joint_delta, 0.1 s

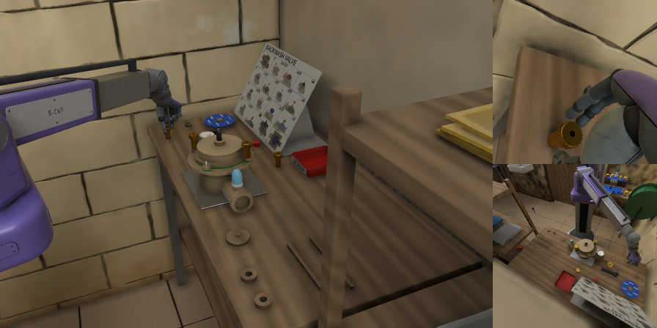R joints -40 78 250 5 -46 -10, 650 541 43, -6 -6 -100, 68 73 -9, 37, tips 15 21 122, 24 74 123, 6 74 123, -9 31 79, -18 32 70. Torso joints 702. Base. Camera 89 -831 694, 48 73 -49, 83 -56 -4

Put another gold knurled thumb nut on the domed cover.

R500500500500500500497t500503500i500498500m500497500r500500500l500500500 B500500500
